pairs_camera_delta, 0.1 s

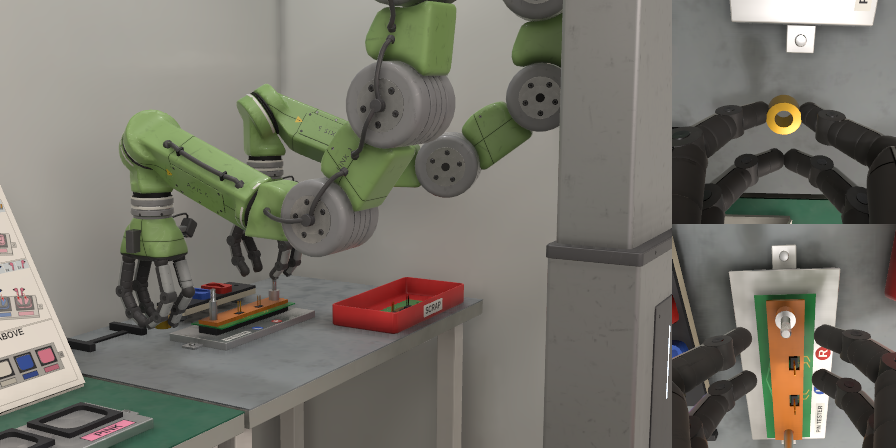R -114 71 1652, 0 99 15, 85 8 -52, 43, tips 18 -30 147, 18 29 147, -18 29 147, -18 -29 147. L -259 136 1446, 0 99 15, 85 8 -52, 18, tips 19 17 146, 18 -17 146, -18 -7 142, -18 8 142. Base. Camera 407, 0 -99 -15

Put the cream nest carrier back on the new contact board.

R: position x=-28 y=-21 z=+17 rotation rx=-0.1 ry=+0.0 rz=-0.2 grip=+26 thumb thumb_x=+0 thumb_y=-13 thumb_z=+0 index index_x=+0 index_y=+14 index_z=+0 middle middle_x=+0 middle_y=+14 middle_z=+0 ring ring_x=+0 ring_y=-14 ring_z=+0 | L: position x=+26 y=-35 z=+26 rotation rx=-0.1 ry=+0.1 rz=-0.1 grip=-15 thumb thumb_x=+0 thumb_y=-8 thumb_z=-3 index index_x=+0 index_y=+13 index_z=-4 middle middle_x=+0 middle_y=+1 middle_z=-1 ring ring_x=+0 ring_y=-1 ring_z=-1 | base forward=+0 left=+0 turn_left=+0.0
